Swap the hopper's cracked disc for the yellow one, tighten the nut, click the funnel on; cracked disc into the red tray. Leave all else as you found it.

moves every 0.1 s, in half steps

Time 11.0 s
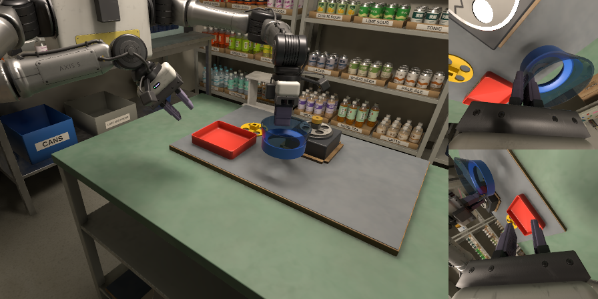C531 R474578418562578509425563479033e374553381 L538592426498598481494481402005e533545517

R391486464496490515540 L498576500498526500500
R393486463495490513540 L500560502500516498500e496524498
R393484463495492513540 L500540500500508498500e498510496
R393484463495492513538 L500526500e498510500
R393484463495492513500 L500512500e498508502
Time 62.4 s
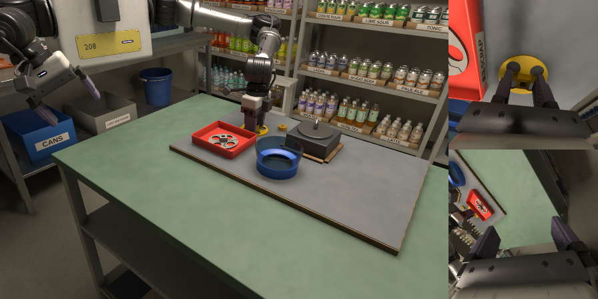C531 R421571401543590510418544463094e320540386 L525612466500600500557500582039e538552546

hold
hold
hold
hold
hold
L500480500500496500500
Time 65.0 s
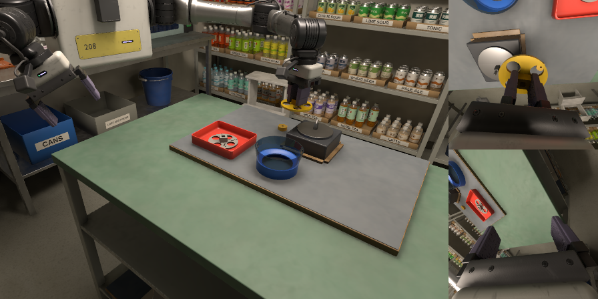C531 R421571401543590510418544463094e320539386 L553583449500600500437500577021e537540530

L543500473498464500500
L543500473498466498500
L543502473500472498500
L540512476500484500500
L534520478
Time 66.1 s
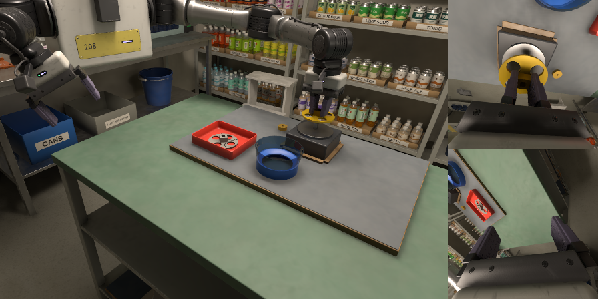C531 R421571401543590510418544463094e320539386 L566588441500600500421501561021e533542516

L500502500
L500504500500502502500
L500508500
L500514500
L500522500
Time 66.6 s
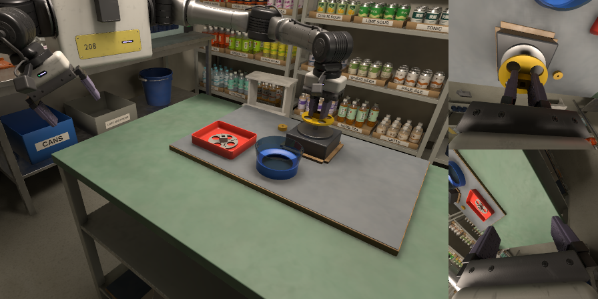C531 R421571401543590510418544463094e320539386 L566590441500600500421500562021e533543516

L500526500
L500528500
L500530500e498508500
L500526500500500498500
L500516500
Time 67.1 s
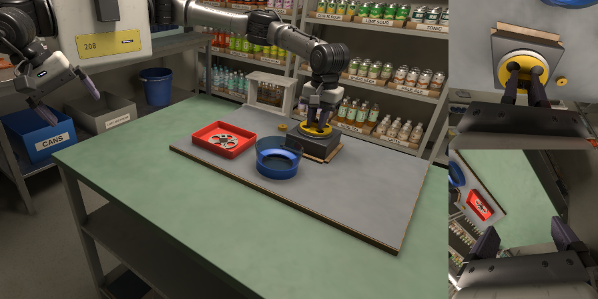C531 R421571401543590510418544463094e320539386 L566597441500600500421500561021e532545516

L500508500
hold
hold
L500500500500500500517
hold
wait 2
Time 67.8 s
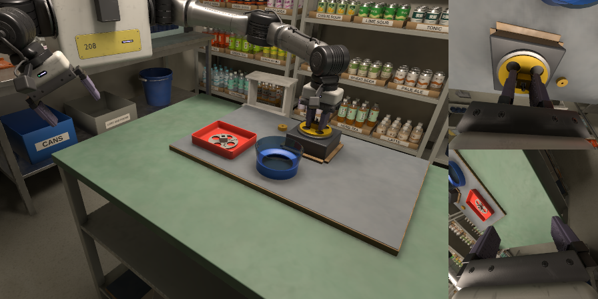C531 R421571401543590510418544463094e320539386 L566597441500600500421500561031e532546516

hold
hold
L500488500
L500468500
L496446504500498500508
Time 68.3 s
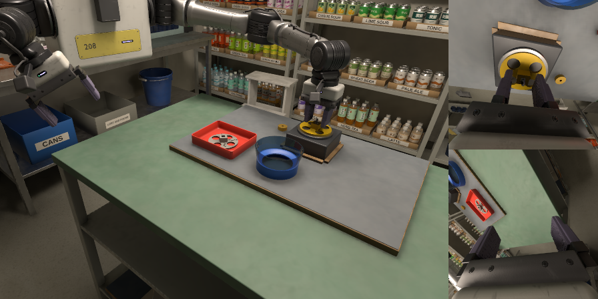C531 R421571401543590510418544463094e320539386 L566593441500600500421500561038e533545516

L491434513500494500500
L479442532500492500500
L464464556500490500500e524482574
L450488576500488502500e524490594
L441498587500488502500
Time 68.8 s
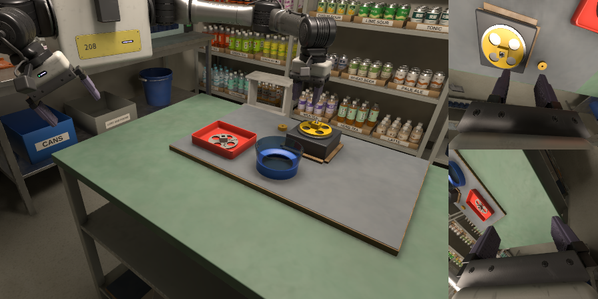C531 R421571401543590510418544463094e320539386 L557583454500600500416500554046e537539531

L444512581500488502500
L455534565500488500500
L469558544500488502500
L483580524502490502500
L493582509502492502500
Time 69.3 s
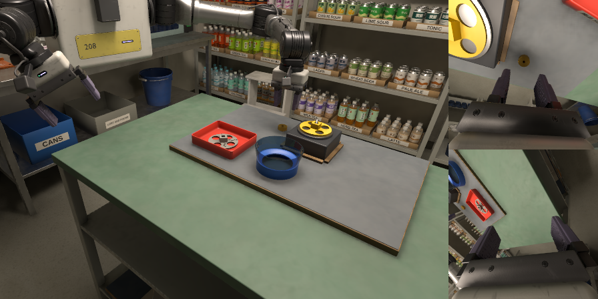C531 R421571401543590510418544463094e320539386 L548596467500600500411500546046e539545548

L498568502500494500500
L500544500
L500522500
L502508500
hold
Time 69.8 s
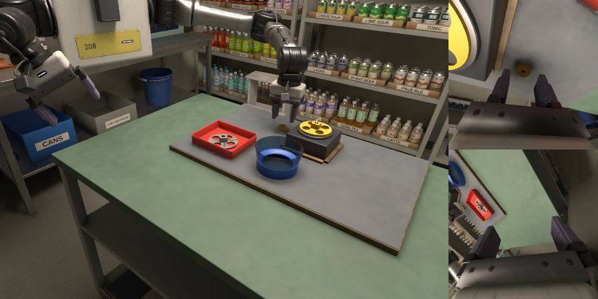C531 R421571401543590510418544463094e320539386 L548604467500600500410500544046e538549548

L500500500
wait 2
L500512500500500500493
L500526500
L500534500e499506494
L500534500
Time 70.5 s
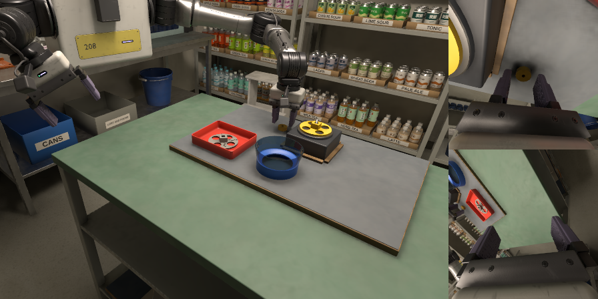C531 R421571401543590510418544463094e320539386 L548609467500600500410500544039e538551547

L502526500
L500520502
hold
L500502500
L502500500500500500483
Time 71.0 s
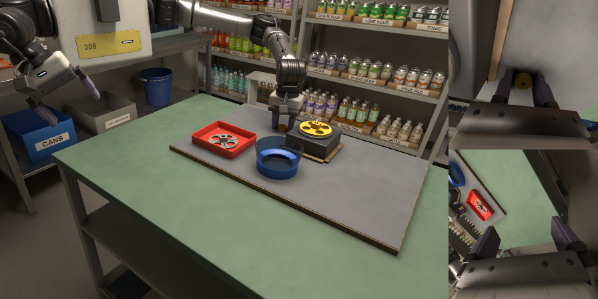C531 R421571401543590510418544463094e320539386 L548613467500600500410500544039e538552547

hold
L500500500
hold
hold
hold
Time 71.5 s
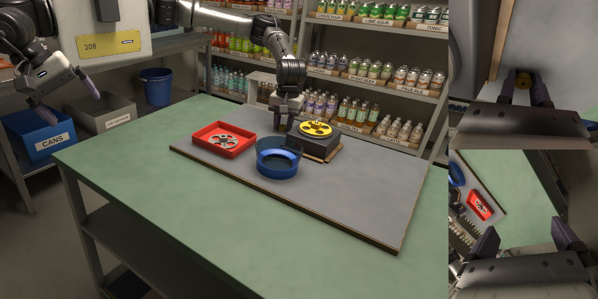C531 R421571401543590510418544463094e320539386 L549613467500600500410500544029e538552547

hold
L500500500500500500493
L500500500500500500504
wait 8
L500480500500498500500
L500458500500494500500
L502430500500486500500
L502414500500476500500
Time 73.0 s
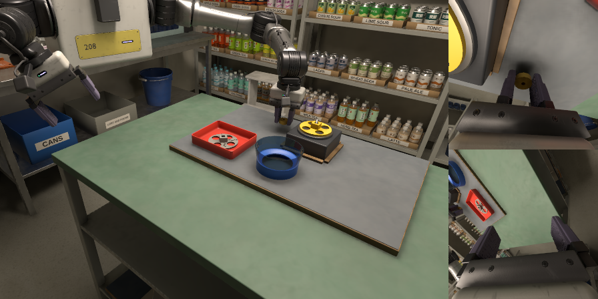C531 R421571401543590510418544463094e320539386 L549607467500600500409500541029e538549548

L502406496500472500500
L505412489500474500500
L519434472500476500500e502468468
L533460452500476500500
L545482433500474500500
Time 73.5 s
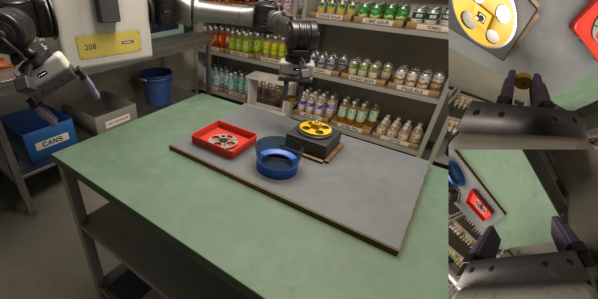C531 R421571401543590510418544463094e320540386 L551587463500600500402500519029e539541542

L552494420500472500500
L554502420500474500500
L550506428500478498500
L537516450500486498500
L521522470
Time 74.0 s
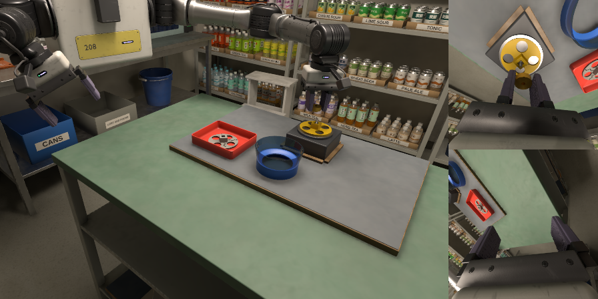C531 R421571400543590510418544463094e320540386 L565586443499600500400499496029e534542519

L509520489
L504512498
L502506500
hold
hold
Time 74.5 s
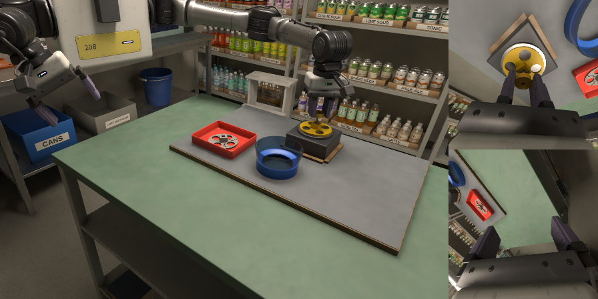C531 R421571401543590510418544463094e321540386 L566589442500600500400500496029e533543517

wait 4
L500500500
L500504500
L500510500
L500514500
L500514500
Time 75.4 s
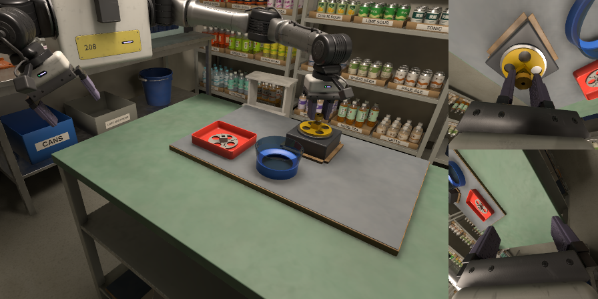C531 R421571401543590510418544463094e320540386 L566591442500600500400500496029e533544517

L500514500
hold
hold
hold
L500502500500546500500e500492500
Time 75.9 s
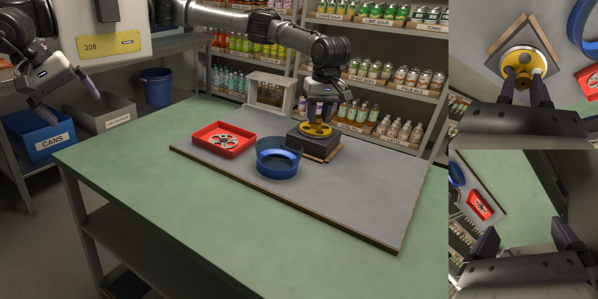C531 R421571401543590510418544463094e320540386 L566592442500600500400500498029e533545517

L500502500500590500500
L500502500500610500500
L500502500500612500500
L500502500500614500500e500496500
L500502500500614500500
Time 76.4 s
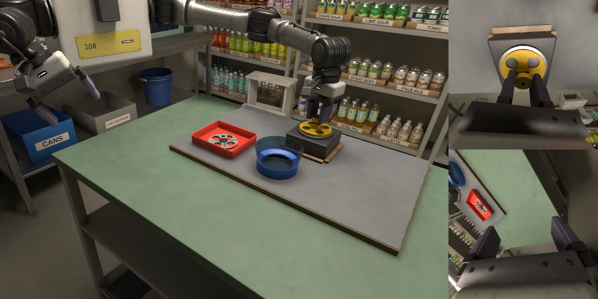C531 R421571401543590510418544463094e320539386 L566592442500600500437500578029e533544516

L500502500500612500500
L500500500498612500500
L500500500498614500500e502496500
L500500500500614500500
L500500500500612500500
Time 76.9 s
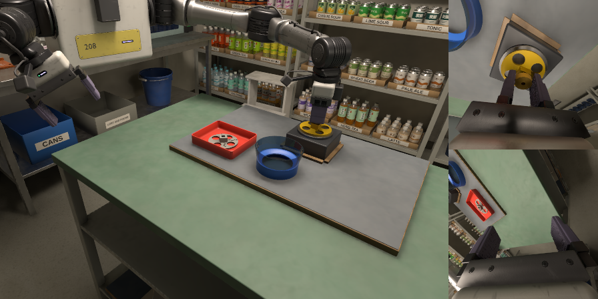C531 R421571401543590510418544463094e320539386 L566593442500600500543500590029e533543516

L500500500498612500500
L500500500498612500500e502496500
L500500500500612500500
L500500500500614500500
L500500500500614500500
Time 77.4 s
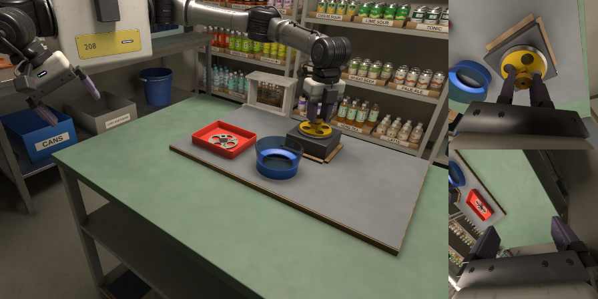C531 R421571401543590510418544463094e320539386 L566593442500600500600500510029e533543516

L500500502500612500500e502494500
L500500502500612500500
L500500502500612500500
L500500500500612500500
L500500500500614500500e500496500
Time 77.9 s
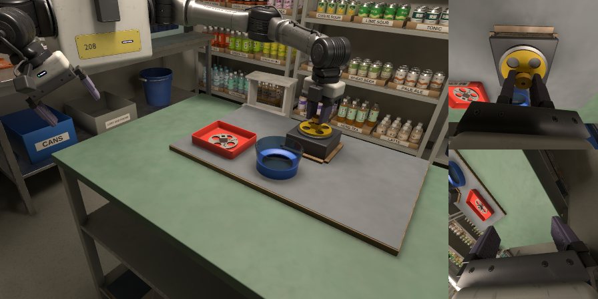C531 R421571401543590510418544463094e320539386 L566593442500600500560500420029e533543516

L500500500500614500500
L500500500500612500500
L500500500500612500500
L500500500500612500500e500494502
L500500500500614500500
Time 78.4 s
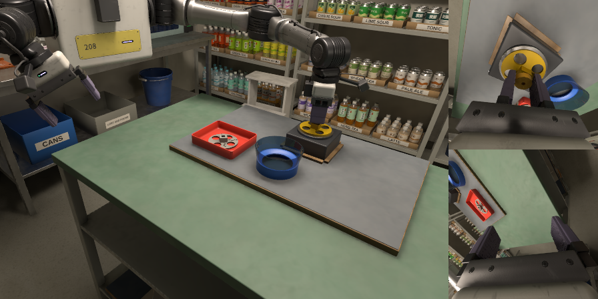C531 R421571401543590510418544463094e320539386 L566593442500600500463500407029e533542517

L500500500500614500500
L500500500500606500500
L500500500500566500500
L500500500500526500500
hold
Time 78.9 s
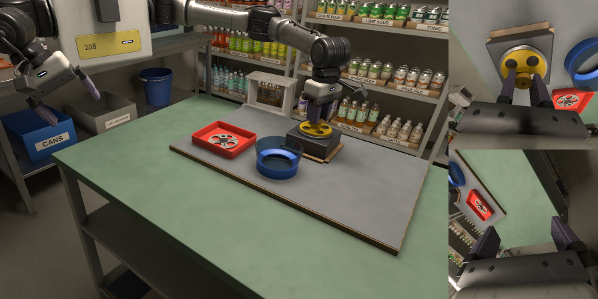C531 R421571401543590510418544463094e320540386 L566593442500600500416500445029e533542517

hold
L500500500500500500510
L500500500500500500508
hold
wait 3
L500500500500498500500
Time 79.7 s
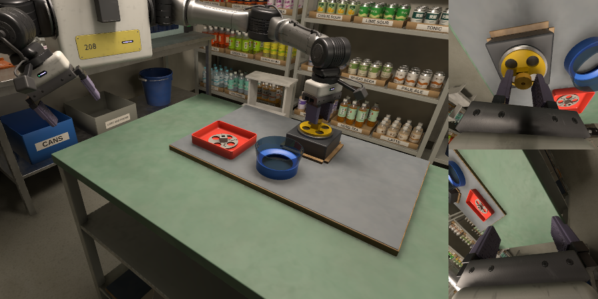C531 R421571401543590510418544463094e320540386 L566593442500600500416500445037e533542517

L500502500500484500500
L500506500500464500500
L500506500500432500500e500498498
L500502498500404500500
L500498498500392500500
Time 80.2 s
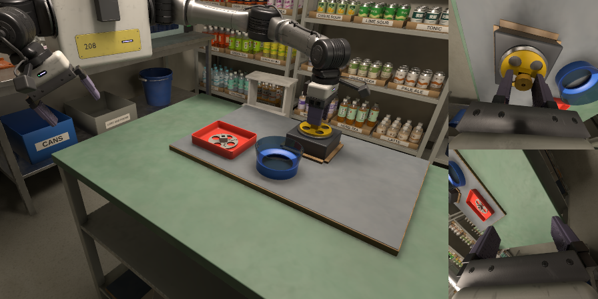C531 R421571401543590510418544463094e320539386 L566593442500600500449500414037e533542516

L500500500500388500500e500498502
L500500500500388500500
L502498500500388500500
L500500500500390500500
L500502500500390500500e500500500
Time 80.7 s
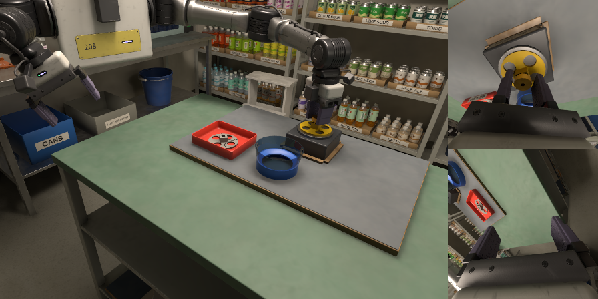C531 R421571401543590510418544463094e320539386 L566593442500600500547500411037e533543516

L500502500500390500500
L500498500500388500500
L500500500500388502500
L500500500500388500500e500496500
L500500500500390500500
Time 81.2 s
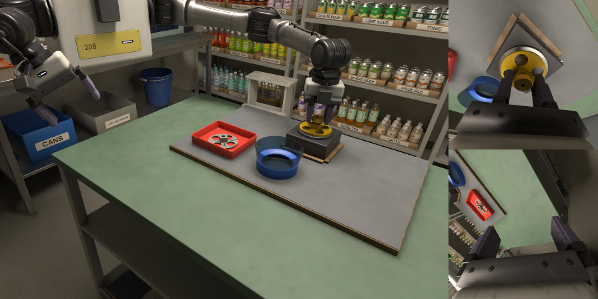C531 R421571401543590510418544463094e320540386 L566594442500600500600500493037e533543516

L500498500500390500500
L500500502500388500500
L500500500500388500500e500500500
L500500500500390500500
L500500500500390500500
